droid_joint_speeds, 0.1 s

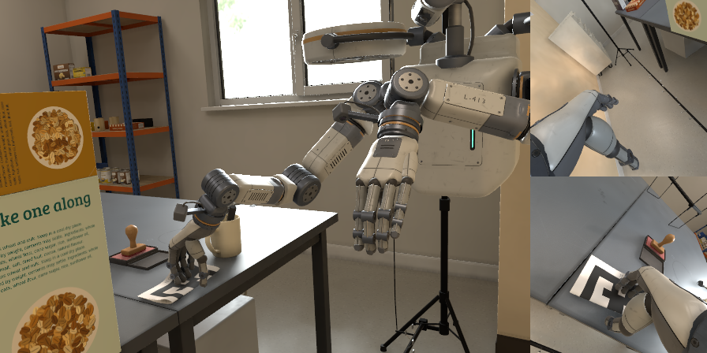R joints 32 31 -4 71 -3 -97 78, 471 -452 758, 1 8 -100, -1 -100 -8, 52, tips 15 14 124, 21 81 126, 4 81 125, -13 80 121, -28 82 109. L joints 77 13 -68 87 42 -93 64, 531 -16 931, 0 0 -100, -100 0 0, 96, tips 15 12 123, 21 -106 124, 4 -106 125, -13 -107 122, -28 -104 102. Torso joints 502. Camera 1153 202 1136, -82 -54 -17, -54 84 -7

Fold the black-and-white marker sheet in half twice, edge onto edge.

[0.17, 0.06, 0.22, -0.12, 0.32, -0.16, -0.27, 0.48, -0.001, 0.021, 0.000, 0.000, -0.014, 0.001, 0.000, -0.012, 0.001, 0.000, -0.012, 0.000, 0.000, -0.012, 0.000, 0.00, 0.01, 0.00, 0.02, 0.00, 0.00, 0.00, 0.00, 0.000, 0.000, 0.000, 0.000, 0.000, 0.000, 0.000, 0.000, 0.000, 0.000, 0.000, 0.000, 0.000, 0.000, 0.000, 0.000]
